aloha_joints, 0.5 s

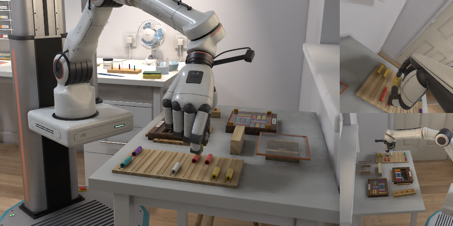R joints 2 35 74 -56 65 59, 782 -128 50, 1 1 -100, 49 -87 0, 20, tips 24 37 154, 24 95 156, 9 62 95, -14 58 85, -30 58 76. Torso joints 313. Base. Camera 1339 -788 377, -68 68 -27, 71 71 1
[0.039, 0.611, 1.295, -0.970, 1.135, 1.025, 0.15, 0.024, 0.037, 0.154, 0.024, 0.095, 0.156, 0.009, 0.062, 0.095, -0.014, 0.058, 0.085, -0.030, 0.058, 0.076, 0.313, 0.000, 0.000, 0.000]

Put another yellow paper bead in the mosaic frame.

[-0.087, 0.360, 1.655, -1.030, 1.130, 1.216, 0.04, 0.024, 0.043, 0.152, 0.025, 0.089, 0.155, 0.009, 0.063, 0.089, -0.015, 0.060, 0.080, -0.030, 0.059, 0.072, 0.313, 0.000, 0.000, 0.000]
